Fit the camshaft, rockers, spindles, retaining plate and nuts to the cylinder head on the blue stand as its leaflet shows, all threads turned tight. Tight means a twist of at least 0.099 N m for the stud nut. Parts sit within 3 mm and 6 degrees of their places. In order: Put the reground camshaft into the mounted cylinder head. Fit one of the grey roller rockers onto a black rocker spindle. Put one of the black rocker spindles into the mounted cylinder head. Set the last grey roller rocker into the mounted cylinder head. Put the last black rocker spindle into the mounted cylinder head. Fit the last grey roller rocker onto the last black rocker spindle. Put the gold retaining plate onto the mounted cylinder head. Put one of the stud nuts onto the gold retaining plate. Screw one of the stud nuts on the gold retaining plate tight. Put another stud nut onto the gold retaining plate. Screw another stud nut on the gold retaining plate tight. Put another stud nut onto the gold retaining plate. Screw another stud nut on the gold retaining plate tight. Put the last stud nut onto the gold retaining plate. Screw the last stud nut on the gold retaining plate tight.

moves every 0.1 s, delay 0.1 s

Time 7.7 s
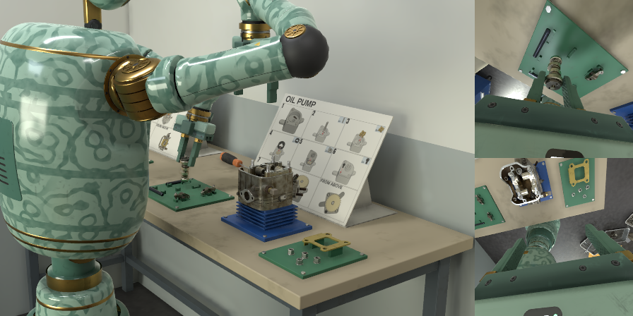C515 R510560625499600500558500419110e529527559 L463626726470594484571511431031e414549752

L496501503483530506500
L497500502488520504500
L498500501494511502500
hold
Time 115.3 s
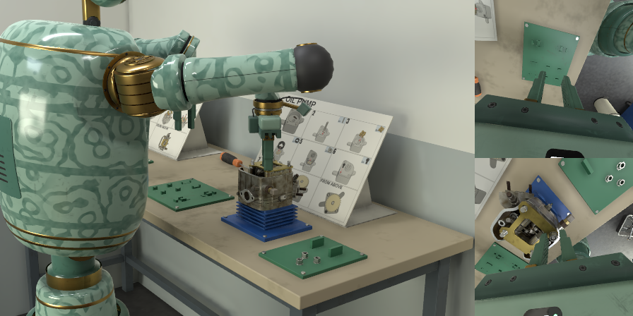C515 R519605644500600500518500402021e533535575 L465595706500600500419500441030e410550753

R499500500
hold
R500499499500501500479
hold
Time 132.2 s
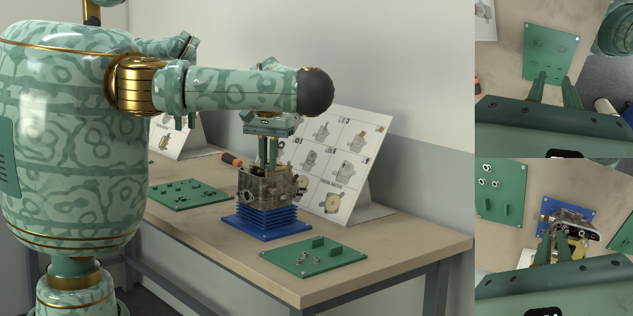C515 R519605644500600500427500568012e534549574 L465595707500600500419500441030e410550753

R497500498500553501500
R497500498500554501500
R497500499500553501500
R497500499500553501500
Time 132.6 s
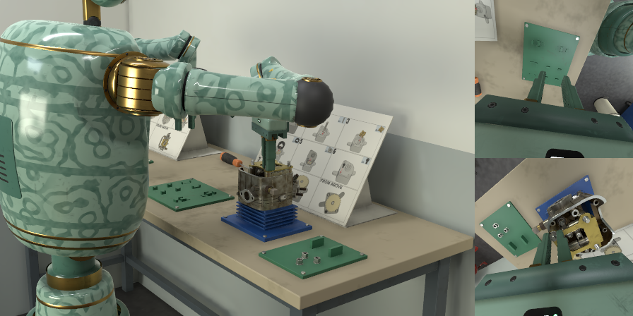C515 R519606644501600500489500599012e534554574 L465595707500600500419500441030e410550753

R497500499500553501500
R497500499501553501500
R497500500501553501500
R497500500501553501500
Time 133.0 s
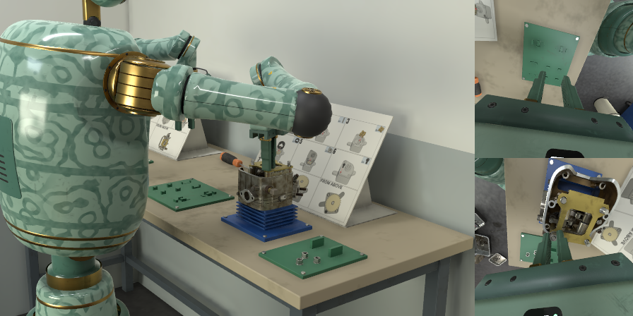C515 R519606644501600500564500577012e533560574 L465595706500600500419500441030e410550753

R497500500501552501500
R497500500501553501500
R498500500500551501500
R498500501500540501500
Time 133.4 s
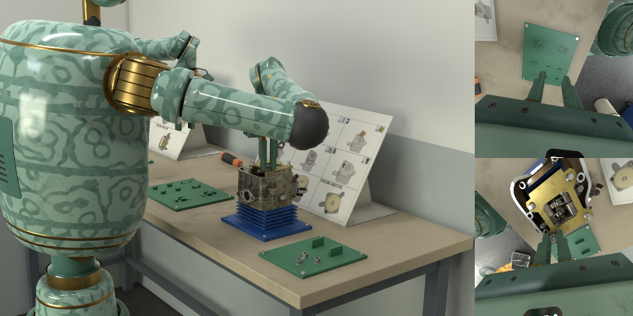C515 R519606644501600500600499508012e532565575 L465595706500600500419500441030e410550753

R498500501501528501500
R498500501501515500500
hold
hold
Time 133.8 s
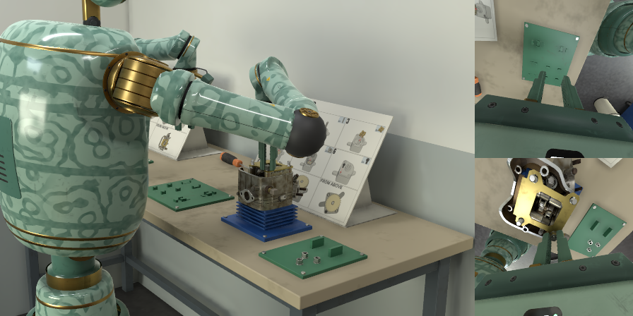C515 R519606644501600500596499472012e531567575 L465595706500600500419500441030e410550753

R499499500500500500500
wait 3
R499499500500500500510
R499499500500500500509
hold
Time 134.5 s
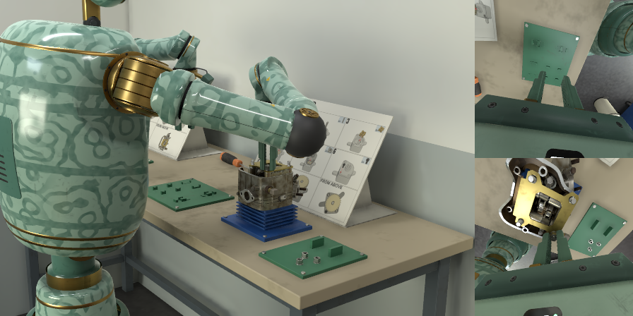C515 R519606644501600499596499472021e531567575 L465595706500600500419500441030e410550753

R500500500
R500500500500498500500
R499500500500490500500
R499500500500480500500
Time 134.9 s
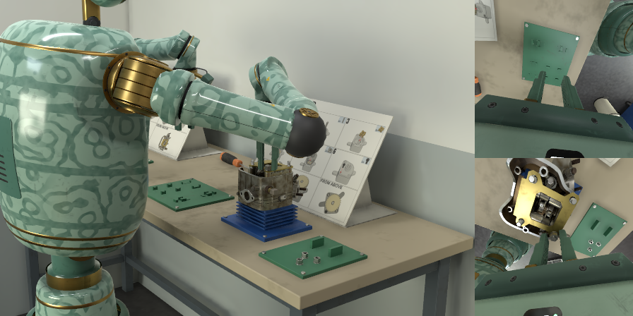C515 R519606644501600499597499475021e531567575 L465595706500600500419500441030e410550753

R499500500500467500500
R500500500500456500500
R500499500500451500500
R500499499500451500500
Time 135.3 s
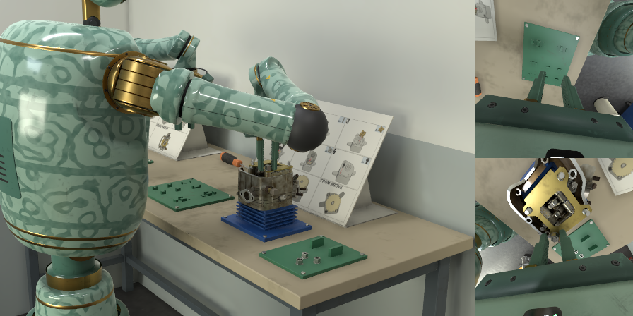C515 R519606644500600500595500530021e532562575 L465595706500600500419500441030e410550753

R500499499500450500500
R499500500500451500500
R499500500500451500500
R500499500500451499500
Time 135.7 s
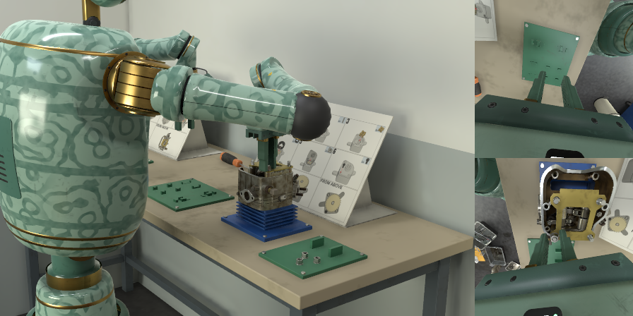C515 R518606644500600500549500587021e533557574 L465595706500600500419500441030e410550753

R500499500500450499500
R500499499500451500500
R500499499500451500500
R500500500500451500500
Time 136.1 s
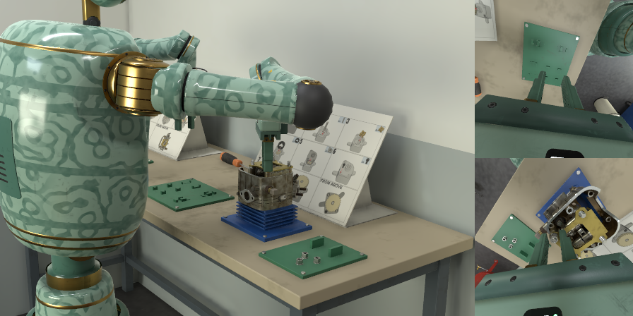C515 R518606644500600500475500597021e534552574 L465595706500600500419500441030e410550753

R499500500499450500500
R499499500500450499500
R500499500500451500500
R500499499500451500500
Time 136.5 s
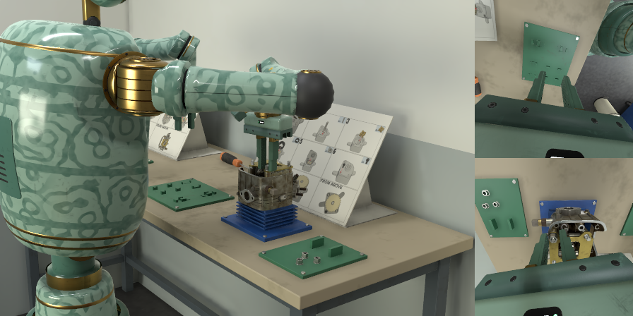C515 R518606644500600500415500552021e534547574 L465595706500600500419500441030e410550753

R500499500500450500500
R500499500500450500500
R499500500500451500500
R499500499500451500500
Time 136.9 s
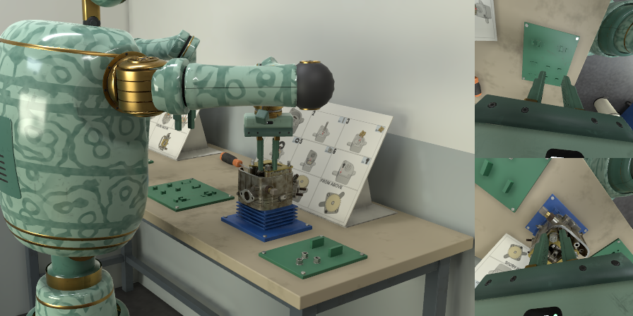C515 R518606644500600500402500479021e534543574 L465595706500600500419500441030e410550753

R500499499500461499500
R500499500499472500500
R500499500499484500500
R499500500500494500500
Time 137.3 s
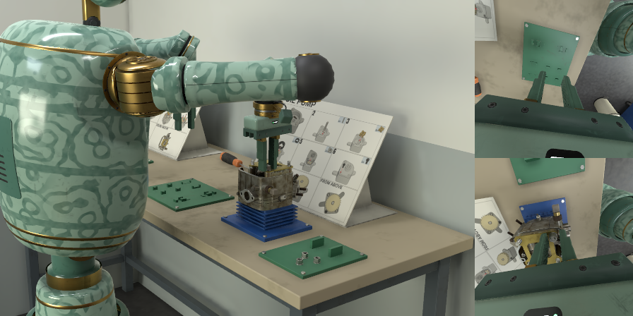C515 R519606644500600499427500432021e534540575 L465595706500600500419500441030e410550753

hold
R500499499500501500479
R500499500500501500500
hold
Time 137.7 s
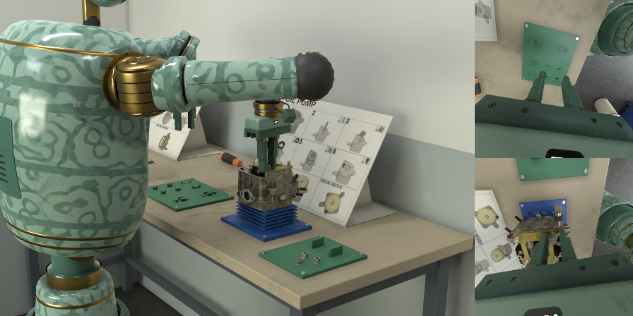C515 R519606644500600500428500431012e534540575 L465595706500600500419500441030e410550753

hold
R499500499500501500500
R499500499500510500500
R499500499500522500500
R499500499500535500500
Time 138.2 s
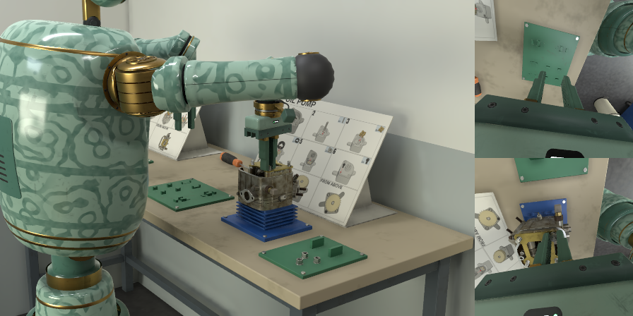C515 R519606644500600500421500439012e534541575 L465595707500600500419500441030e410550753

R499500499501546500500
R499500499501552500500
R498500499501553500500
R498500499500553500500
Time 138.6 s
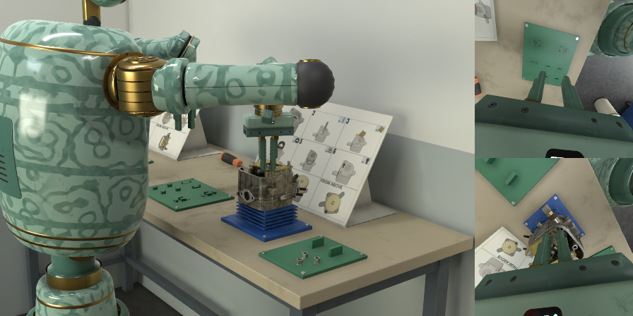C515 R519606644500600500400500504012e534545574 L465595707500600500419500441030e410550753

R498500499500553501500
R498500499501552501500
R498500499501553501500
R498500499500553501500
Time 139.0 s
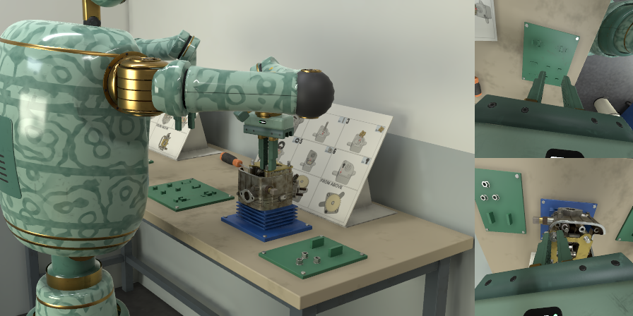C515 R519606644500600500433500574012e534550574 L465595706500600500419500441030e410550753

R498500499500553501500
R498500499500552501500
R498500499500553501500
R498500499500553501500
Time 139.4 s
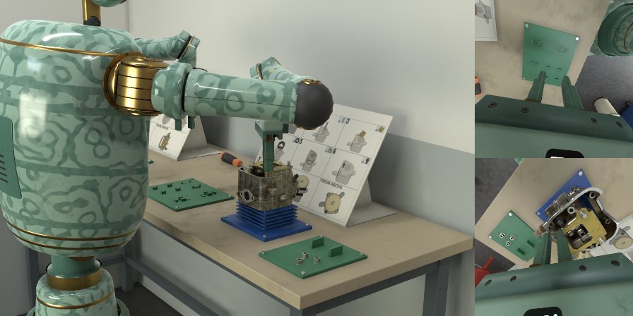C515 R519606644500600500506500600012e534555574 L465595707500600500419500441030e410550753

R498500500501553500500
R498500500501552500500
R498500500501551501500
R498500499500543501500
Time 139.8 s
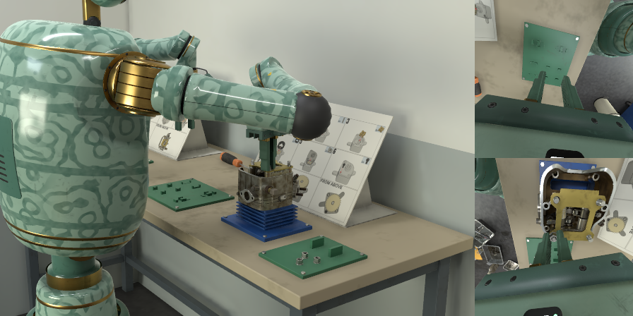C515 R519606644501600500576500565012e533561574 L465595706500600500419500441030e410550753

R498500499500532501500
R498500500500524501500
R498500500500518501500
R498500500501511501500
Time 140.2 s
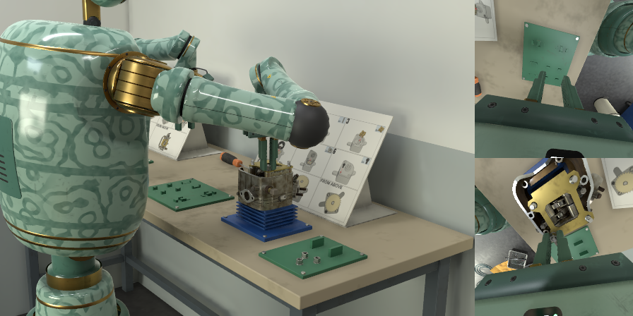C515 R519606644500600499597500525012e532563575 L465595706500600500419500441030e410550753

hold
R498500499500502500500
hold
hold
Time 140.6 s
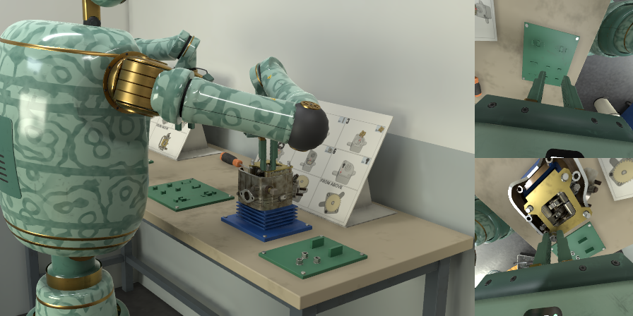C515 R519606644500600500598500519012e532564575 L465595706500600500419500441030e410550753

R499499500500500500500
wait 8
R499499500500500500510
hold
hold
hold
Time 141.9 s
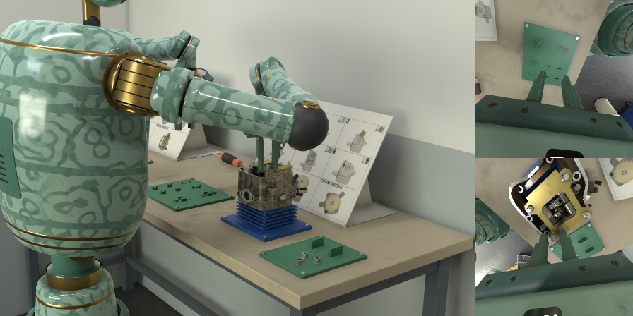C515 R519606644500600500598500519022e532564575 L465595706500600500419500441030e410550753

R500494499
R499484499
R500481496500494500500
R502484492500484500500
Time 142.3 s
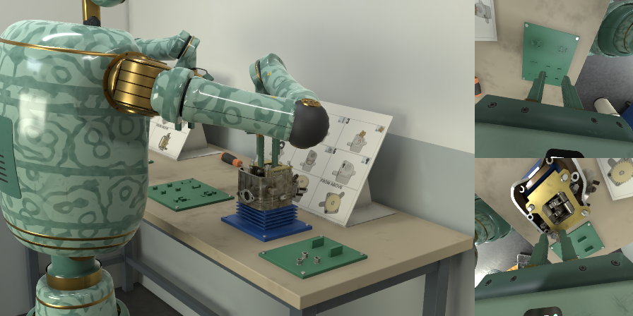C515 R519600643500600500597500523022e533560574 L465595707500600500419500441030e410550753

R505491487500473500500
R508497483499462500500
R509500480499456500500
R509500479500454500500
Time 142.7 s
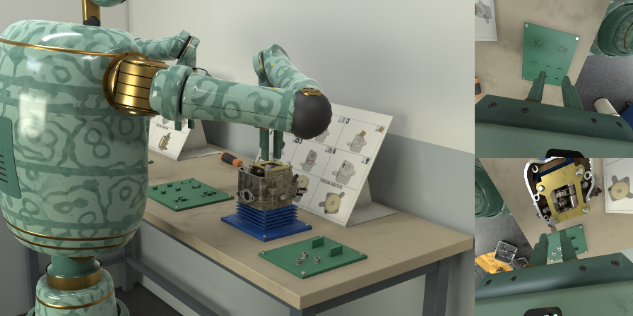C515 R521598637500600500578500563022e533555566 L465595706500600500419500441030e410550753

R509500479500453500500
R509500479500454500500
R509501479500454499500
R509501479500454499500
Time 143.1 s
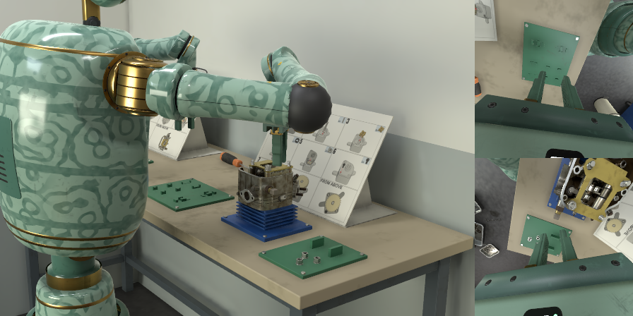C515 R525599628499600500518500598022e530550556 L465595706500600500419500441030e410550753

R509502478499453500500
R509505478499453500500
R509513479500453500500
R509523478500453500500
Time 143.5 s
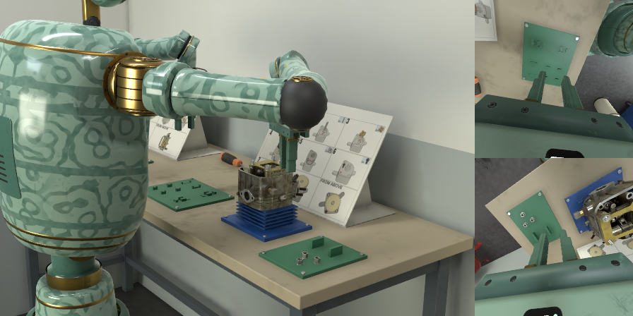C515 R530602618499600500442500581022e526548546 L465595706501600500419500441030e410550753

R510533478500453499500
R510541478500453499500
R509545478500455500500
R508545480500458500500
